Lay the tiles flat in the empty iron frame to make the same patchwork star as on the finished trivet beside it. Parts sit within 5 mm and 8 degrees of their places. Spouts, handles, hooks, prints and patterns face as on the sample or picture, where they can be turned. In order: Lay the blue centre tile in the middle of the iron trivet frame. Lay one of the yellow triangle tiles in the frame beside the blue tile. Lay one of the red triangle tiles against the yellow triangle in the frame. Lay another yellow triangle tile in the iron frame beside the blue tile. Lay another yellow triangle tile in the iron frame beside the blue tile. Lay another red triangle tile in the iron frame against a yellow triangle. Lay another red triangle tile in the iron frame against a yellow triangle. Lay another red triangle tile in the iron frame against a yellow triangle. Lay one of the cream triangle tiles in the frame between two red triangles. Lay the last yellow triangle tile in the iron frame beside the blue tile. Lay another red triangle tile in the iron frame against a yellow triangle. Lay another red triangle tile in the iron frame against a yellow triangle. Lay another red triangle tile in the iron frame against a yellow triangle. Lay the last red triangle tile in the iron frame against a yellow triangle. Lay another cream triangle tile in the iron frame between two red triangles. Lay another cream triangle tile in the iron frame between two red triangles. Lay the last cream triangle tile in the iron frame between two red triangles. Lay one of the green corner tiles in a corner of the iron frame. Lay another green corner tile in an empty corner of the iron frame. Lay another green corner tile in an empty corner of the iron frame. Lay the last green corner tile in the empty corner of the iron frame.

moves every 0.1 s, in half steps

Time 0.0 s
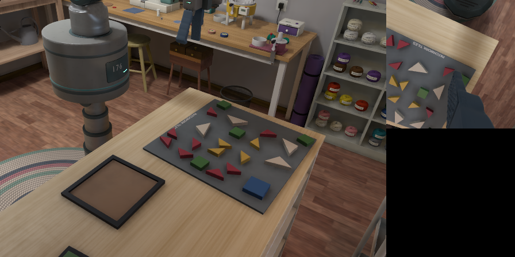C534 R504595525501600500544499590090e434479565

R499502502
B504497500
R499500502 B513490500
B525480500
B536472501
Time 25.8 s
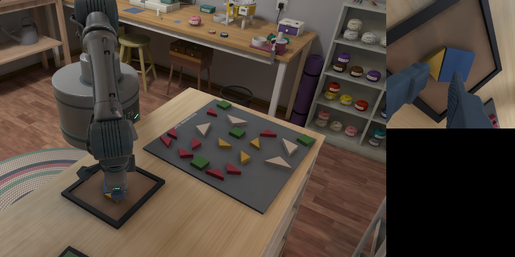C534 R457655408492589544481455587030e438562465

R566476572496550499500
R585484591493570500500
R597492602492584501500
R601496607492590501500
R599500606490592503500
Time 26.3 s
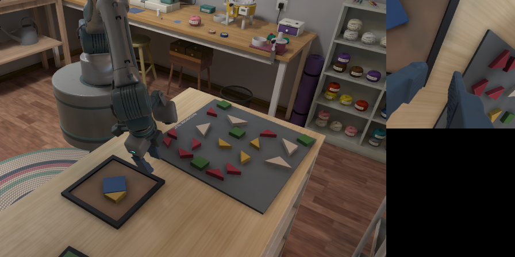C534 R482651434519592534544461581033e440539482

R600504604492592504500
R602508605495592504500
R600514604495592504500
R592514595495588506500
R578514580496582505500
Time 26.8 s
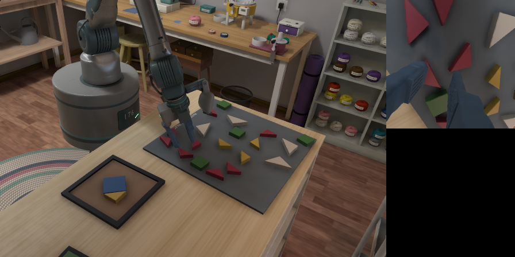C534 R505653457530595510590468531033e446524505

R557510558498564503500
R532506535499540502500
R514502515500520500500
hold
hold
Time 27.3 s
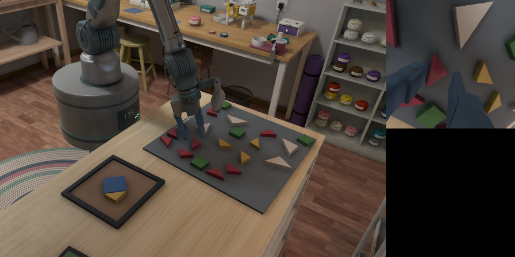C534 R513655466530595499595470499033e450522512

R499502502
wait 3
R497502500
hold
R497502500
hold
hold
R501514498
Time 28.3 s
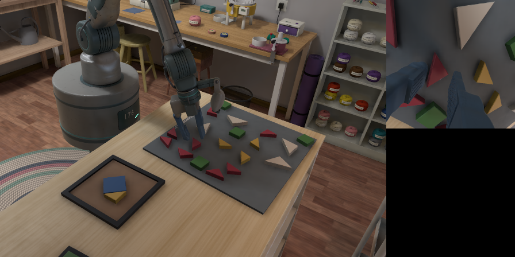C534 R513655466530595499595470499033e450522512

R504524498
R507530497
R506526499
R502520501
R500512503
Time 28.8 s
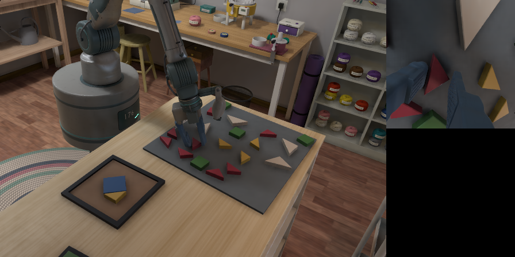C534 R514661465530595499595470499033e454525509

hold
hold
hold
R497502500500500500491
hold
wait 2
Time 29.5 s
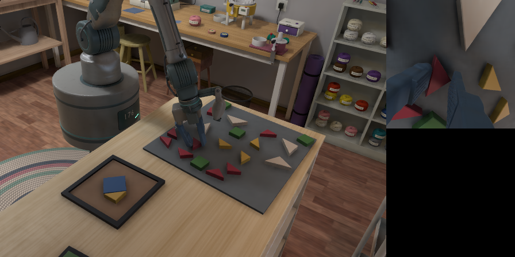C534 R514662465530595499595470499028e454525508

R499496502
R499486502500500500496
R496474499
R492470494
R478470479500498500500
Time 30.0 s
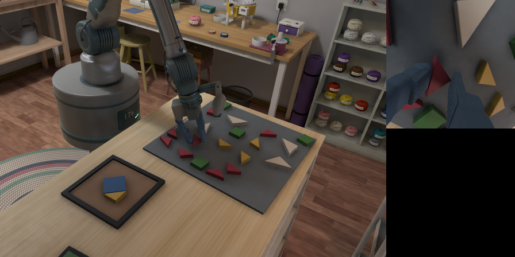C534 R514657465530595499595470499027e452523510

R460474459500496500500
R441480435501494498500
R426488417501492498500
R416494408500490500500
R414498404498490499500
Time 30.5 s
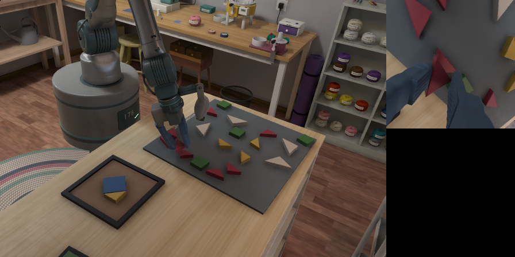C534 R498652447531595502595469505027e443523503

R414500404498490499500
R413502405498490499500
R413504405498490499500
R413506405498490499500
R413508405500490500500
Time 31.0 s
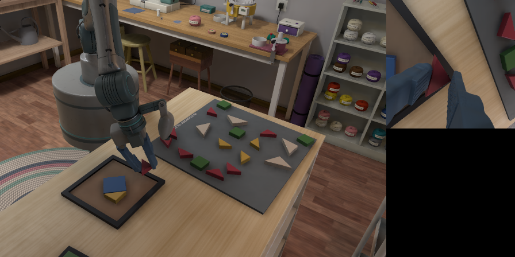C534 R476652421533594505593467514027e432531488

R415510406500490500500
R421512414498490499500
R434512428498492499500
R453508449498494499500
R474506471
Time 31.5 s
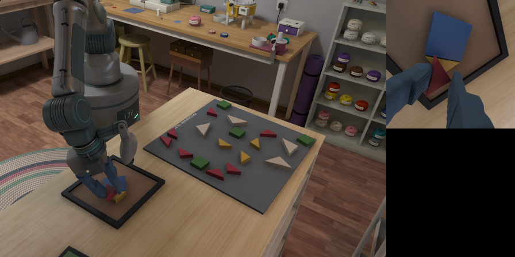C534 R458655401533594508591466521027e424543474

R488502489499498502500
hold
hold
hold
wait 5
R500508503500500497500
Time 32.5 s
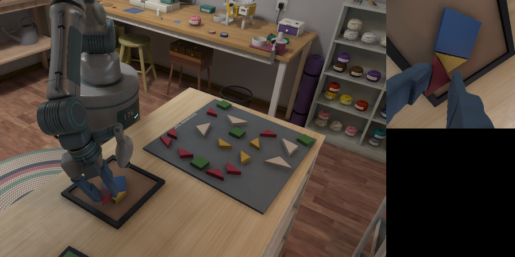C534 R456655398533594508591466523027e423544473

R500518503501500496500
R499524502
R499520502
R501512506
R504508508
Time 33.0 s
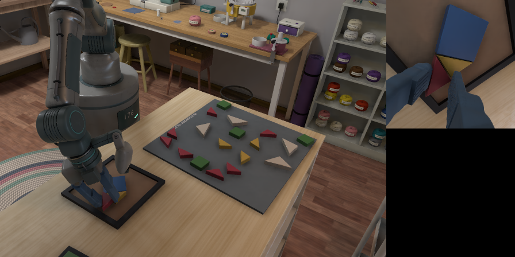C534 R456659398534594508591465523027e423546472

R504506505
R500506503
R499506502
R498504503
hold
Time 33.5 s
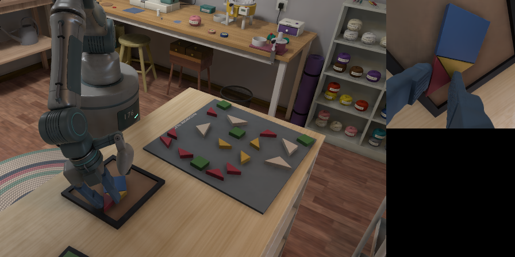C534 R456661399534594508591465523027e423547471

hold
R500500503
hold
R500502503500500500510
R499500502500500500503
R499498502
R499488502
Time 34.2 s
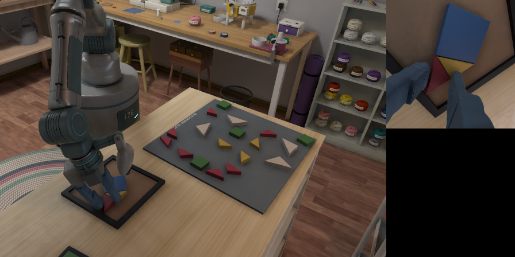C534 R456661399534594508591465523030e423547471

R499478504
R504470508
R512468514500498500504
R532470531500496500500
R551474552500492500500
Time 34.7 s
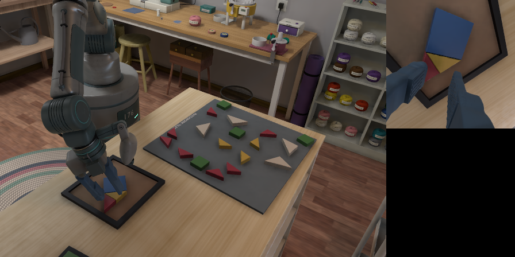C534 R460654401534594509590465524034e425542475

R575480571499486502500
R588488583499482502500
R596494589499480502500
R596498589499480502500
R596500589500480500500
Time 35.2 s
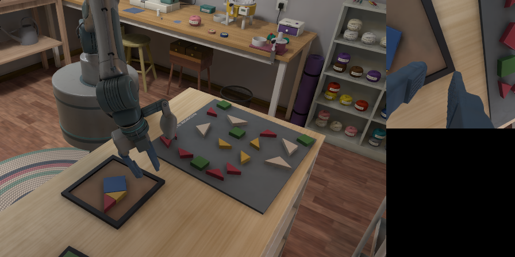C534 R483651422531594512586467538034e436533486

R596502589502480501500
R596500589500480500500
R596500589499480502500
R595502591499480502500
R596506589500480500500
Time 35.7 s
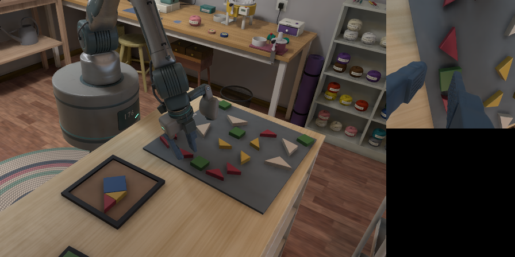C534 R508651445526595517579469553034e450530497

R595510588500480500500
R592514584500480500500
R581514576498482499500
R564512561498484499500
R541508539500490500500
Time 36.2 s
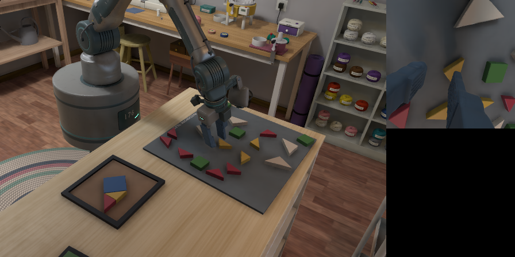C534 R531654466522596520569471566034e463533504

R520506520501494498500
R505502506
hold
R497500500500500500500
hold
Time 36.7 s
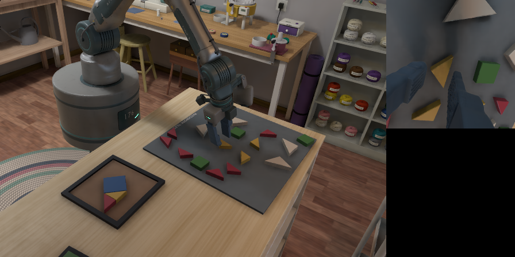C534 R534655468522595521567470568034e464533505

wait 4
R498502499
hold
R497502500
hold
hold
R500512503
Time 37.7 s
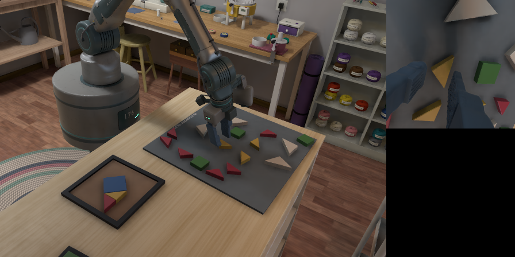C534 R533655468522595521567470568034e464533505

R503524507
R504530508
R504526505
R502520504
R499512502
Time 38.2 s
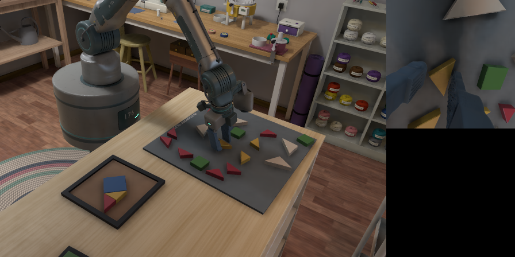C534 R535661469521595521567470568034e467536504

R499506502
hold
R499502502
hold
R497502500500500500490
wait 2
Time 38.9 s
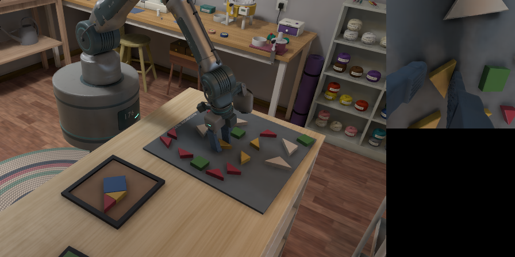C534 R535662469521595521567470568032e467537503

R499500502
R499498502
R499490502
R497480500500500500496
R492472497
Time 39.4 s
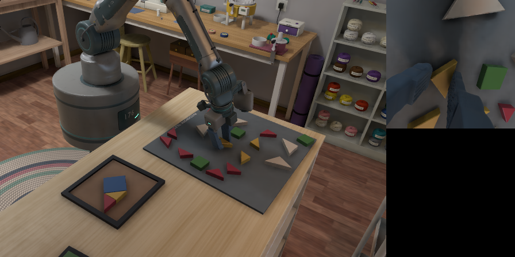C534 R535660469521595521567470568027e466536504

R483470493500502500500
R459472478501504498500
R435476460501508498500
R409482445502514497500
R393490436504518498500
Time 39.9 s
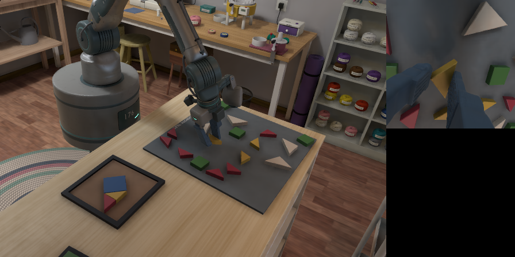C534 R522652461524595520571469563027e457530503

R387496431504518498500
R385500430501518498500
R385502430501520498500
R385500430502520497500
R387502428502520497500
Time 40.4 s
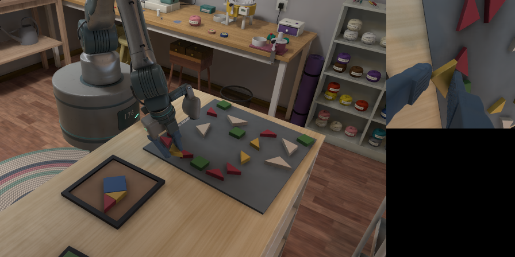C534 R492652442531593518579464549027e441528494

R387502428501520498500
R387504431501520498500
R387504431500520497500
R387508431500520497500
R391510432500520497500
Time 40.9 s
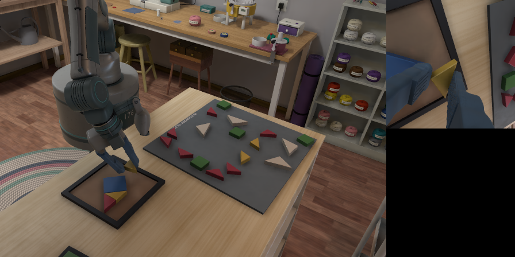C534 R462652423537592513586460533027e425531485

R404512441501518498500
R422510454501516498500
R451506472500510500500
R475502487498506499500
R492502497
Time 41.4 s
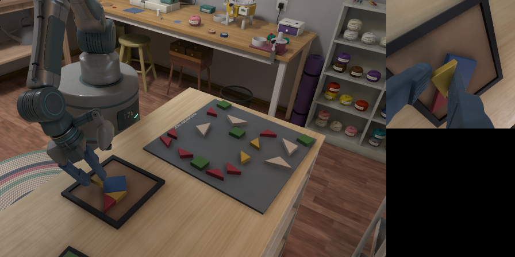C534 R445654411541591509588458523027e415536480

R497502500
hold
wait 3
R502500504
hold
hold
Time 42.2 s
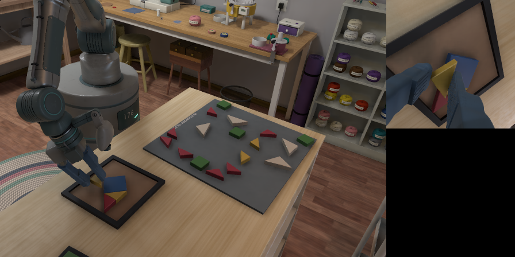C534 R445654411541591509588458523027e415536480

hold
R498508503501500496500
R498520503502502494500
R498528503502502494500
R500530503
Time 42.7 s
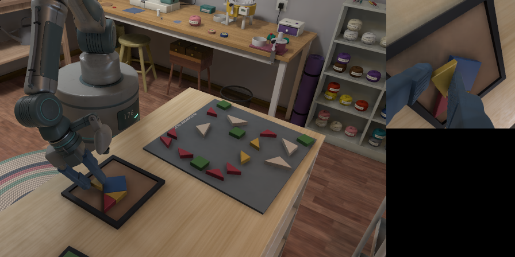C534 R445658411544589510587455521027e414538477

R500522503
R500514503
R500506503
R500504503
hold
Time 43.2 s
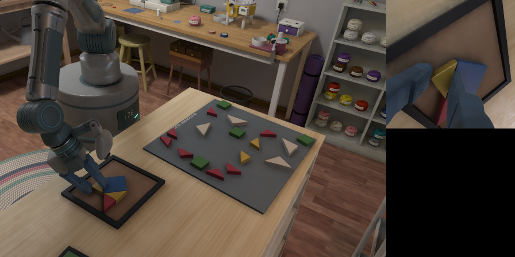C534 R445661412544589510587455521027e414540476

hold
R499502502500500500510
R499502502500500500503
R499496502
R498486503
R502472504
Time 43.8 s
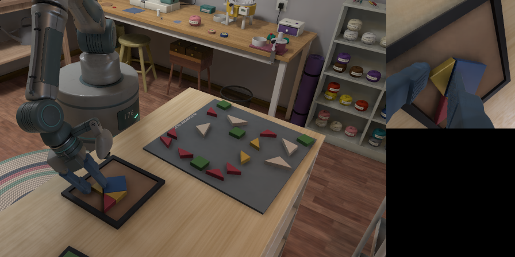C534 R445660411544589510587455521030e414539476

R510466507500498500500
R529468514500486500504
R557470524499468502500
R586476535498444503500
R609484544498420503500
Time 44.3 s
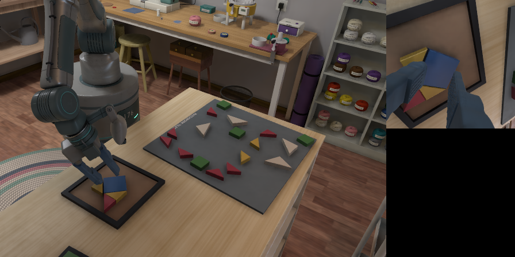C534 R456652416539590518580457541034e421536480

R621492550496404505500
R626496551496398505500
R626498554496398502500
R626500551496398502500
R626500551494398501500
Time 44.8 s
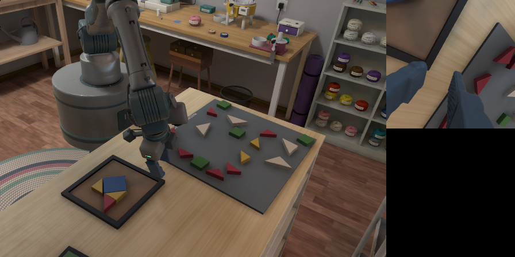C534 R486651428512592537526461589034e448545480

R627502552496398499500
R627502552495398496500
R627506552495398496500
R626508551495398496500
R626514551496400495500
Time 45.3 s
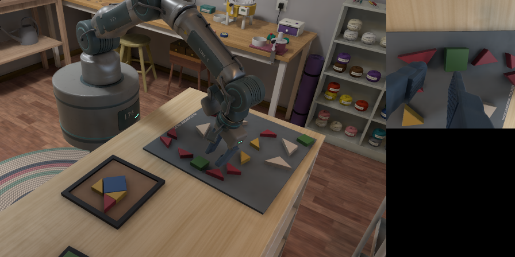C534 R523652443478594525435467569034e475557490

R615516546497404493500
R598516541497410493500
R569512530499428494500
R539506518498456496500
R515504506500480497500
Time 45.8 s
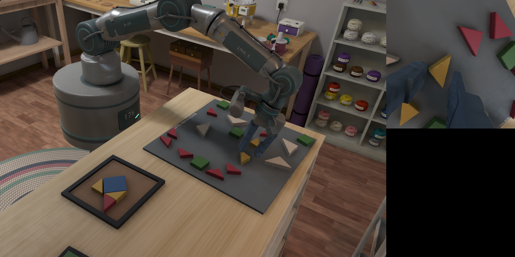C534 R546655452471596504405471511034e489565501

hold
hold
hold
hold
R497500500
R496500499
